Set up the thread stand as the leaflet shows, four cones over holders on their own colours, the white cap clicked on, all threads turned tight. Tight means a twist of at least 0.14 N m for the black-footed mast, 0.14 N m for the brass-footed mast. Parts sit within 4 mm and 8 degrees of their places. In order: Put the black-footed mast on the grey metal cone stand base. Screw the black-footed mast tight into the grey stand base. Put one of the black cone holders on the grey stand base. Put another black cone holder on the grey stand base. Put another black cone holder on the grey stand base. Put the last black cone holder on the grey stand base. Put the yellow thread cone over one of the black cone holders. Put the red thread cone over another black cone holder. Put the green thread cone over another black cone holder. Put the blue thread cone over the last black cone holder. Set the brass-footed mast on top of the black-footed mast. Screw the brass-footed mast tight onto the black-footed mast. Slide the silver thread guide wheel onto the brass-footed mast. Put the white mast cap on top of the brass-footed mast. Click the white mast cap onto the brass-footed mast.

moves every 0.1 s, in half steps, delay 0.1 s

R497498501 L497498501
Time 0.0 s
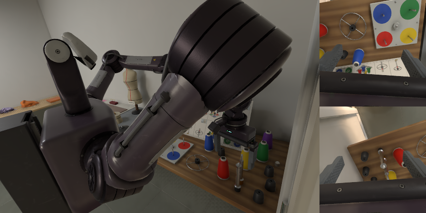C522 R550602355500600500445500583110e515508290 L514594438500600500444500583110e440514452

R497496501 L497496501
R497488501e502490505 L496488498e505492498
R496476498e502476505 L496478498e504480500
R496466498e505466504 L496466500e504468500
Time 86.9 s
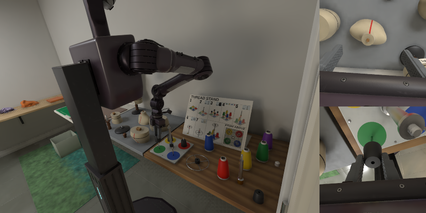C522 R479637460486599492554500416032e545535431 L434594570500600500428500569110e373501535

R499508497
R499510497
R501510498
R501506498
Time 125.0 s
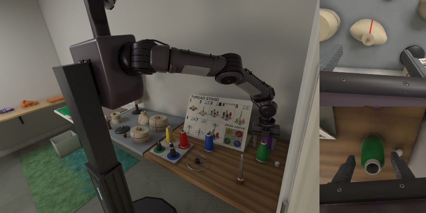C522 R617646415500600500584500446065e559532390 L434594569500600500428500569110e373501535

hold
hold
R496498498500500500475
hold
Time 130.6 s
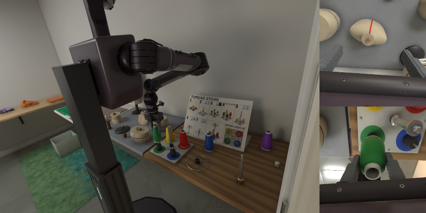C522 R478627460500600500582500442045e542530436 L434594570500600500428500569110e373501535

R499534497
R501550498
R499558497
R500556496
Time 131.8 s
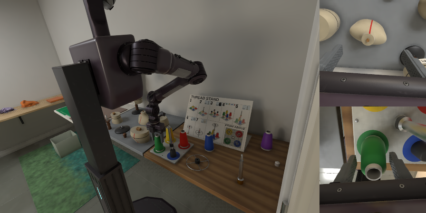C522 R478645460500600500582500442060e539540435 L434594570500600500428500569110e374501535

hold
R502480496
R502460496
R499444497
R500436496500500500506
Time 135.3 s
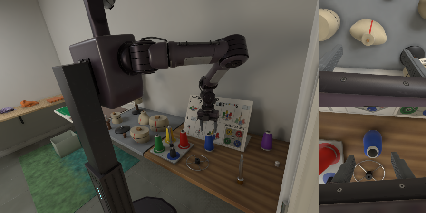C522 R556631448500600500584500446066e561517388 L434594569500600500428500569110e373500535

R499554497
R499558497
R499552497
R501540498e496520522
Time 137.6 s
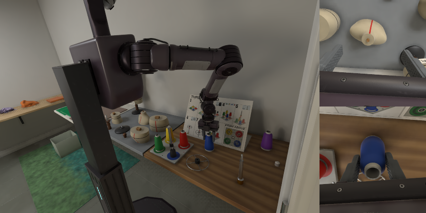C522 R557648449501600500584500446045e560525395 L434594570500600500428500569110e373501535

hold
R499486497
R497470497
R486458496
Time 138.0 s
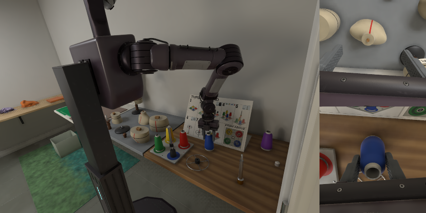C522 R557645449501600500584499446045e560525394 L434594570500600500428500569110e373501535

R470454493
R441458490500502500500
R415462485
R400462482499502502500
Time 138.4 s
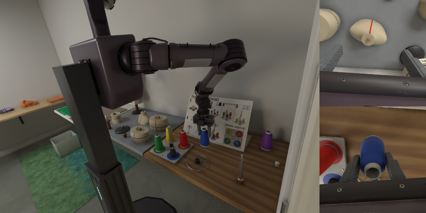C522 R545635447501600500584499445045e561520390 L434594569500600500428500569110e373501535

R398456483
R398452483500502500500e501492516
R398452481500502500500e500492529
R398456481500502500500e499496541
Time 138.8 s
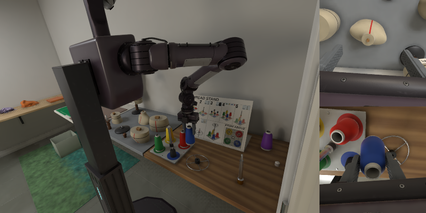C522 R525627444501600500583500444045e561519390 L434594569500600500428500569110e373501535

R399464484499502502500
R410486485499502502500
R427508486500502500500
R456524491
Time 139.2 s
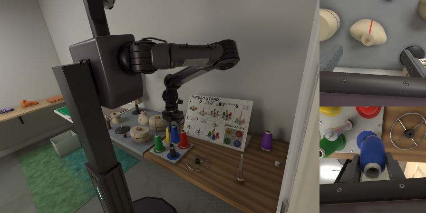C522 R504622441501600500582500443045e560521401 L434594570500600500428500569110e374500535

R478534494
R491524496
hold
hold
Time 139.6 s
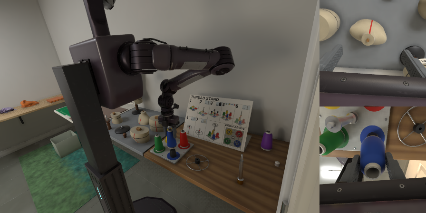C522 R500627440500600500582500443045e558526406 L434594570500600500428500569110e374500535

R501498498
hold
R501504498
R503512499
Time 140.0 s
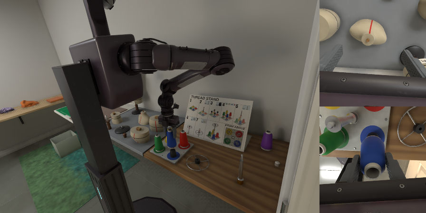C522 R500627440500600500582500443045e558526406 L434594570500600500428500569110e374500535

R501532498
R501550498
R499558497
R499556497e491528505
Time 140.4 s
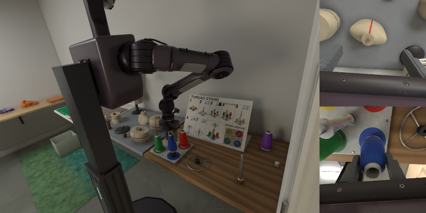C522 R500635440501600500582500443045e557530407 L434594570500600500428500569110e374500535

R499546497e495518506
R501532498502500501514
hold
R501502498
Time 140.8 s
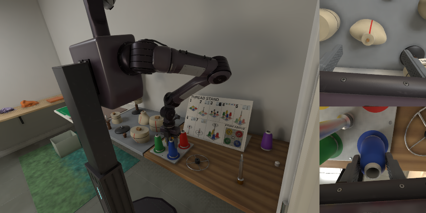C522 R500645440500600500582500443045e555535408 L434594570500600500428500569110e373501535

hold
R499500497
hold
hold
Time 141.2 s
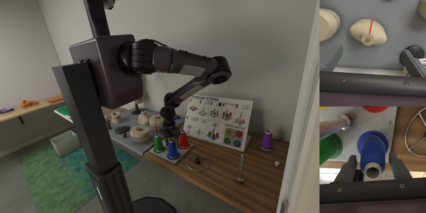C522 R500645440500600501582500443059e555535407 L434594570500600500428500569110e373501535

hold
R501480498
R501460498
R501444498
R501436494498500499479
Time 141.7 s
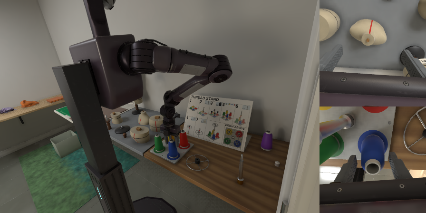C522 R500640441500600501582500443059e556533407 L434594570500600500428500569110e374501535

R514440484500498500500
R534452469500494500500
R561466449500488500500
R585478431500482500500e512448369
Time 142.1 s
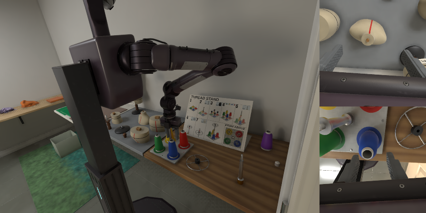C522 R503628438500600501583500444042e559525400 L434594570500600500428500569110e374501535

R594484420500480500500
R594486420500478500500
R594486422500476500500e447490339
R596484421500474500500
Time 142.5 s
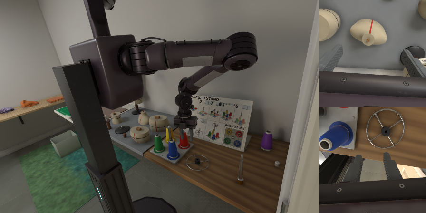C522 R523624422500600501590500457038e558516368 L434594569500600500428500569110e373501535

R599484416498474499500
R599484420498474499500
R598486422498474499500
R595488423500476500500
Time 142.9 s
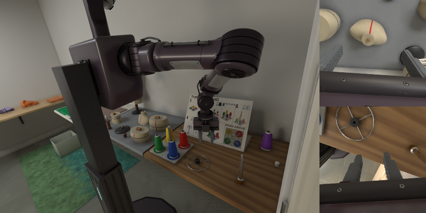C522 R545620405500600500597500475038e542514340 L434594569500600500428500569110e374501535

R596490421501478498500
R590492425501482498500
R571494438498486499500
R551496457498490499500
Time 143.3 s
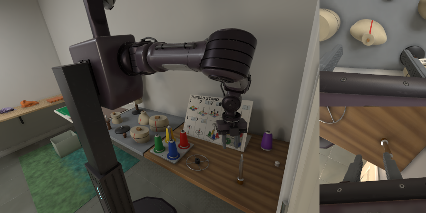C522 R566618388500600501600500491038e533513331 L434594569500600500428500569110e374501535

R528498478
hold
hold
hold
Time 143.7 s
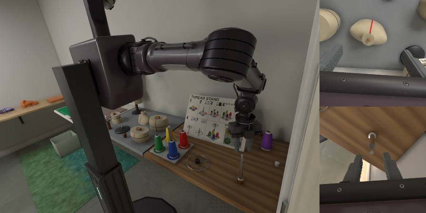C522 R573618382500600500600500495038e533513331 L434594569500600500428500569110e374501535

hold
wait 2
R497500501
hold
hold
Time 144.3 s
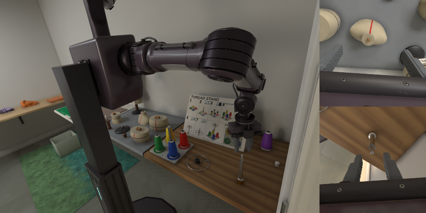C522 R573618382500600500600500495038e533513331 L434594569500600500428500569110e374501535

R496498498
hold
R498514499
R498540499
R498564499
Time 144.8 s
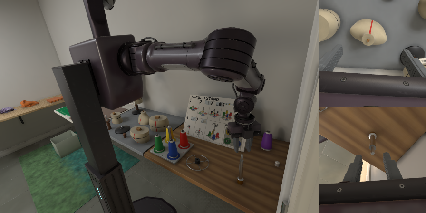C522 R572619383500600500600500495038e533513331 L434594569500600500428500569110e374501535

R500580500
R500580500
R498570499
R498548499
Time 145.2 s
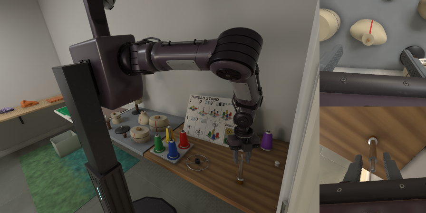C522 R573636383500600500600500495038e541514338 L434594569500600500428500569110e374501535

R496520498
hold
hold
R500498500501500498461
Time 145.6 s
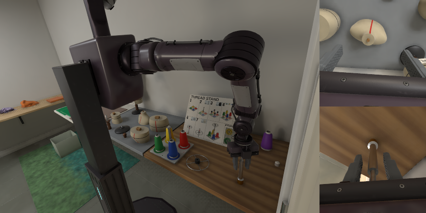C522 R572642382500600500600500495038e544516342 L434594569500600500428500569110e374501535

hold
R498498499500500500500
hold
hold
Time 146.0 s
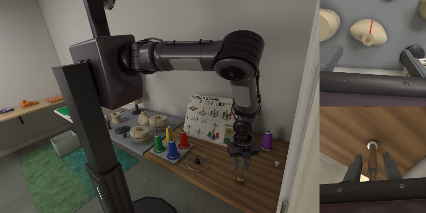C522 R572642383501600500600500495027e544516342 L434594569500600500428500569110e374501535

hold
hold
hold
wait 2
R498486499
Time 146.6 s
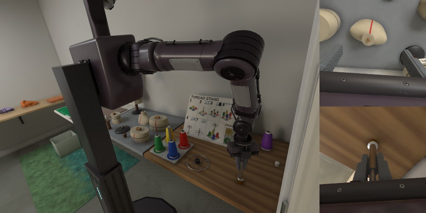C522 R572642383500600500600500495015e544516342 L434594569500600500428500569110e374501535

R495472502500498500500
R484464515500492500500
R467462533500480500500
R443468555500466500500
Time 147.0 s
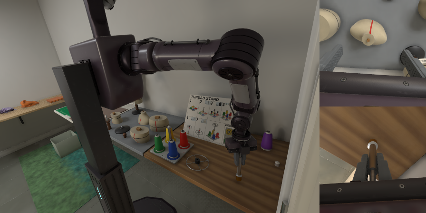C522 R570636385500600500600500500015e542515339 L434594569500600500428500569110e374501535

R426474574500456500500
R418480581500446500500
R417482583500438500500
R418480581500434500500
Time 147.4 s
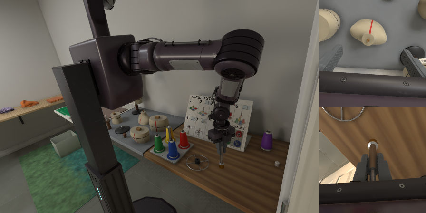C522 R552631403501600500591499541015e546516344 L434594569500600500428500569110e374501535

R420478577500434500500e541512563
R423474576500432500500e543510577
R426468574500432500500e543506584
R428458570499432502500
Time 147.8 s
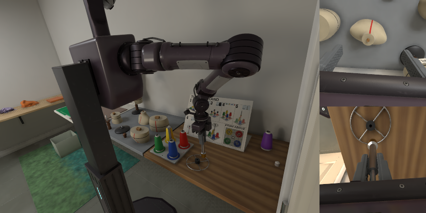C522 R538626419501600500564499577015e552518354 L434594569500600500428500569110e374500535

R431450567499432502500
R435440565500432500500
R438428562500434500500
R437422559500436500500e517456610
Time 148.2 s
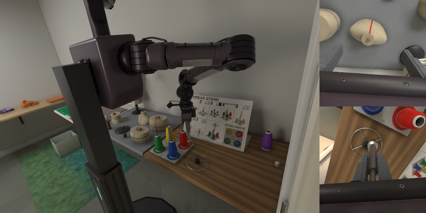C522 R523614434500600500516500599015e560518374 L434594570500600500428500569110e374500535

R437422559500438500500e505428622
R436432563500444500500e490422626 Le505500503
R432448565500452500500e476426623
R442468554500466500500e472452597
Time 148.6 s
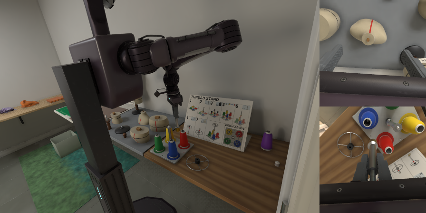C522 R509599448501600500472500596015e561504400 L434594570500600500428500569110e374500535

R456482542502478501500e476478566
R478494519e487494533
R497498503502496501500
R502500496
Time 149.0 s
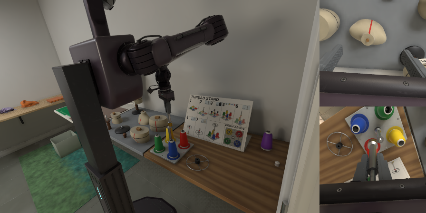C522 R501596456501600500458500591015e555498416 L434594570500600500428500569110e373501535

hold
hold
hold
R491500509
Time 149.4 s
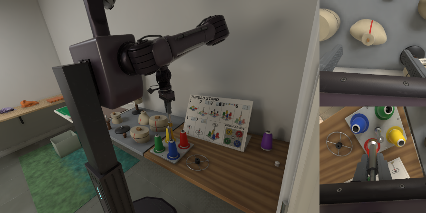C522 R501596455501600501458500591015e556498416 L434594570500600500428500569110e373501535

R487504518
R488504521
R490504517
R494506508
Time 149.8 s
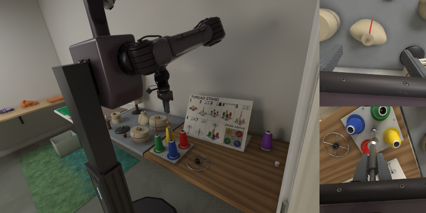C522 R499597460501600500458500591015e554498420 L434594570500600500428500569110e373501535

R498508499
R500508496
R500508496
R499506497
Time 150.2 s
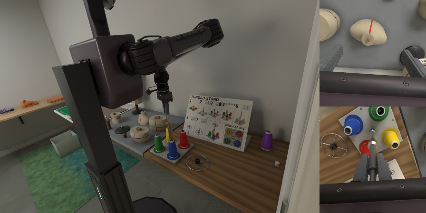C522 R499599460501600501458500591015e553500422 L434594570500600500428500569110e373501535

hold
hold
hold
hold
hold
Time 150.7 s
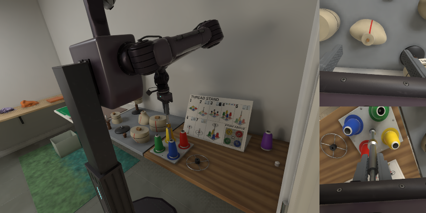C522 R498600461501600500458500591015e553500422 L434594570500600500428500569110e373501535

R502498496
hold
hold
R500498496
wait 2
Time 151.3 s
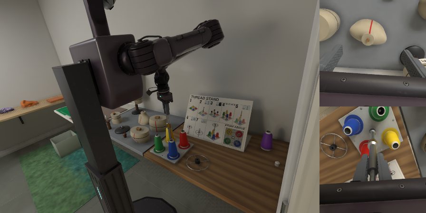C522 R499600460501600501458500591015e553500422 L434594570500600500428500569110e373501535

R502502496
R502506496500508500500
R499506497500550500500
R498504495500592500500
R500504496500612500500e503520499
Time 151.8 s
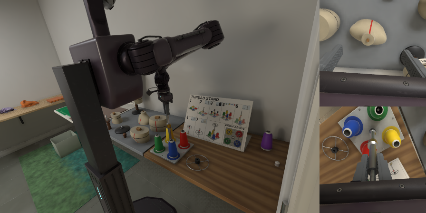C522 R499600461501600500473500596015e554502422 L434594570500600500428500569110e373501535

R500504496502618501500e500496500
R498504495502618501500
R497504497500618500500e501508503
R499504497502618501500e499496502
